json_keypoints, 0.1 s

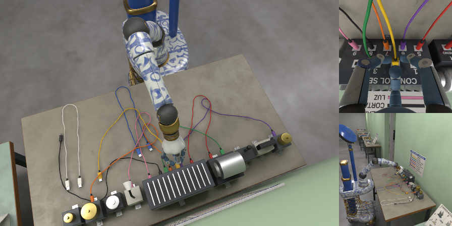R 690 -110 101, 55 -1 -84, 42 87 27, 23, tips 0 -18 143, 18 10 146, 18 -10 95. Base. Camera 860 -230 1086, -37 16 -92, 34 94 2
{"arm": {"points": [623.9, -108.9, 201.3, 680.6, -128.9, 95.2, 698.8, -91.3, 106.7], "thumb": [0.0, -18.2, 143.0], "index": [17.9, 10.2, 145.9], "middle": [17.5, -10.1, 95.4]}, "base": [0.0, 0.0, 0.000]}

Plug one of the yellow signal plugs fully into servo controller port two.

{"arm": {"points": [624.7, -108.7, 200.6, 677.8, -136.9, 92.1, 704.1, -82.2, 109.1], "thumb": [0.0, -36.2, 141.0], "index": [31.9, 19.2, 144.9], "middle": [17.6, -10.2, 95.2]}, "base": [0.3, 0.1, 0.000]}
